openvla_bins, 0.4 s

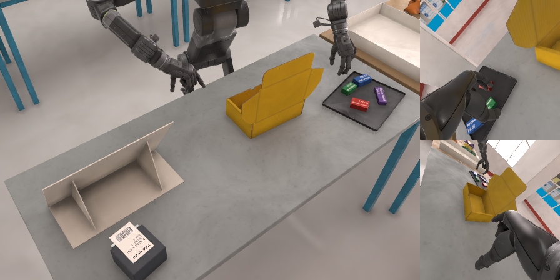R -81 -195 1446, 17 68 72, 99 -11 -13, 72, tips 15 -12 123, 16 106 124, 6 44 74, -10 40 67, -21 39 60. L 528 -303 1637, -1 68 73, -34 -69 64, 55, tips 15 -12 124, 23 -82 125, 6 -82 125, -10 -40 67, -21 -39 60. Base. Camera 1117, 1 -68 -73

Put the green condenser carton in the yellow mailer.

128 128 128 128 128 128 189 128 128 128 128 128 128 128 128 128 128 128 128 128 128 128 174 129 133 129 90 87 147 128 128 128 128 128 128 128 128 128 128 128 128 128 128 128 128 128 128
